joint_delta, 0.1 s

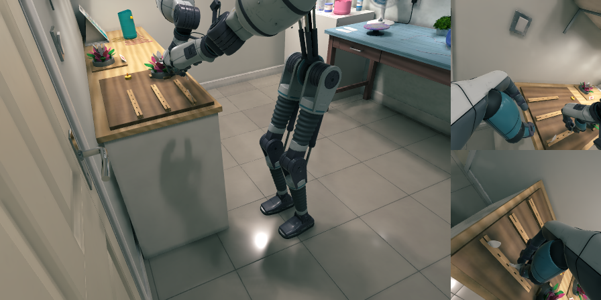R joints 88 45 -103 128 53 -104 71, 452 -195 956, -36 -52 -77, 91 -3 -41, 0, tips 21 48 153, 34 64 155, 9 66 154. L joints 128 62 -147 127 14 1 140, 512 112 1079, -25 -79 -57, -97 20 14, 16, tips 22 -32 153, 23 -83 155, 9 -55 92. Torso joints 554. Base. Camera 791 1078 1398, -31 -77 -56, -91 41 -7

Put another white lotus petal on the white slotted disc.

R524539506534496513445500t501507498i499496498m500498499 L500500501501500498500501t500500500i500500501m500500500 B500500500
